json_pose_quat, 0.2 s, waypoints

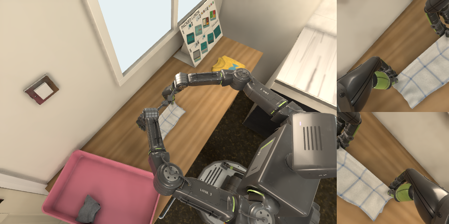R 622 -94 50, -26 -4 -96, 96 14 -26, 0, tips 16 41 125, 21 52 126, 7 49 126, -13 47 122, -28 49 109. L 621 100 49, -27 2 -96, -95 13 27, 0, tips 16 -41 125, 22 -52 126, 5 -48 126, -12 -47 122, -28 -49 110. Base. Camera 275 387 980, 30 -39 -87, -80 -60 -1
{"right": {"position": [0.622, -0.094, 0.050], "rotation": [0.086, -0.650, -0.748, 0.101], "gripper": 0.000, "thumb": [0.016, 0.041, 0.125], "index": [0.021, 0.052, 0.126], "middle": [0.007, 0.049, 0.126], "ring": [-0.013, 0.047, 0.122], "little": [-0.028, 0.049, 0.109]}, "left": {"position": [0.621, 0.100, 0.049], "rotation": [0.099, 0.650, -0.747, -0.097], "gripper": 0.000, "thumb": [0.016, -0.041, 0.125], "index": [0.022, -0.052, 0.126], "middle": [0.005, -0.048, 0.126], "ring": [-0.012, -0.047, 0.122], "little": [-0.028, -0.049, 0.110]}, "base": [0.000, 0.000, 0.000]}

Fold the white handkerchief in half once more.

{"right": {"position": [0.607, -0.095, 0.075], "rotation": [0.066, -0.652, -0.751, 0.077], "thumb": [0.019, 0.070, 0.111], "index": [0.019, 0.036, 0.118], "middle": [0.005, 0.039, 0.121]}, "left": {"position": [0.605, 0.101, 0.075], "rotation": [0.078, 0.653, -0.750, -0.074], "thumb": [0.019, -0.070, 0.111], "index": [0.019, -0.032, 0.117], "middle": [0.005, -0.040, 0.121]}}
